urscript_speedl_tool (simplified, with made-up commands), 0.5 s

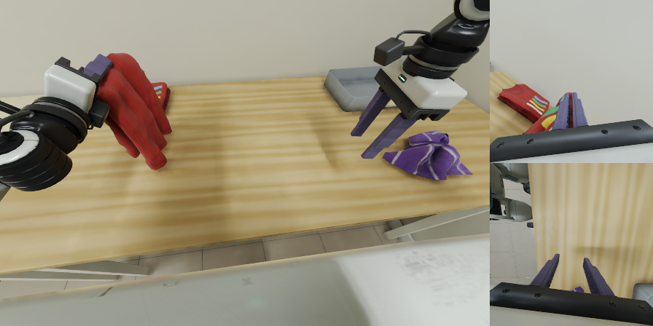R 281 292 269, 0 100 0, 3 0 100, 60. L -305 169 380, -13 0 99, 67 -74 8, 6. Base. Head -7 54. Camera 433, 0 81 58, 100 0 0

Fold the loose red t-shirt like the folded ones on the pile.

right: speedl(in_tool([0.000, 0.000, 0.000, 0.00, 0.00, 0.00]), a=5)
right: rq_move(136)
left: speedl(in_tool([0.000, 0.000, 0.000, 0.00, 0.00, 0.00]), a=5)
left: rq_move(243)
set_base([0.108, 0.000, -0.001])
set_head([0.00, 0.00])
